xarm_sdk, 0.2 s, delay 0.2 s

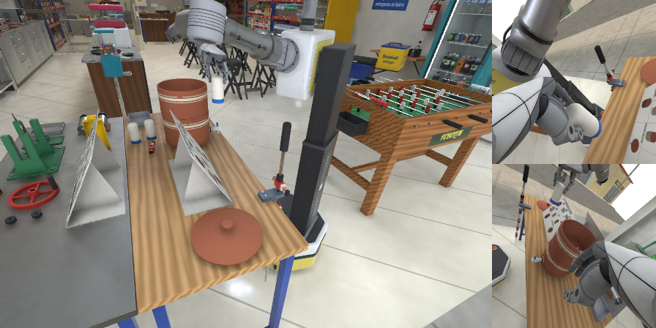R 644 18 1189, 0 0 -100, -27 96 0, 36, tips 14 25 134, 25 77 136, 6 77 136, -11 43 71. L 279 368 1203, 0 0 -100, 92 39 0, 28, tips 14 -21 134, 16 -82 135, 7 -49 68, -12 -47 60. Base. Camera -402 1214 1481, 44 -72 -54, -84 -54 4
right.set_servo_cartesian([644.3, 18.2, 1189.3, -180.0, 0.2, -164.6])
right.set_gripper_position(293)
right.move_thumb(14.3, 24.8, 134.2)
right.move_index(25.3, 76.9, 135.5)
right.move_middle(6.4, 76.6, 135.5)
right.move_ring(-10.7, 43.5, 71.3)
left.set_servo_cartesian([279.4, 368.1, 1203.5, 179.7, -0.2, 113.0])
left.set_gripper_position(228)
left.move_thumb(13.7, -21.1, 134.1)
left.move_index(15.8, -81.6, 135.2)
left.move_middle(6.7, -48.7, 67.6)
left.move_ring(-11.6, -47.1, 60.0)
base.move(0.0, 0.0, 0.0)

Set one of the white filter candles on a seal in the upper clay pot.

right.set_servo_cartesian([645.3, 18.2, 1188.8, -180.0, 0.1, -164.6])
right.set_gripper_position(297)
right.move_thumb(14.6, 24.9, 134.3)
right.move_index(25.1, 77.3, 135.0)
right.move_middle(6.5, 76.5, 135.6)
right.move_ring(-10.6, 43.5, 71.4)
left.set_servo_cartesian([366.5, 344.6, 1241.2, 179.9, 0.0, 139.3])
left.set_gripper_position(105)
left.move_thumb(14.8, -46.8, 128.0)
left.move_index(19.3, -56.4, 129.2)
left.move_middle(6.7, -48.1, 68.2)
left.move_ring(-11.1, -46.4, 60.3)
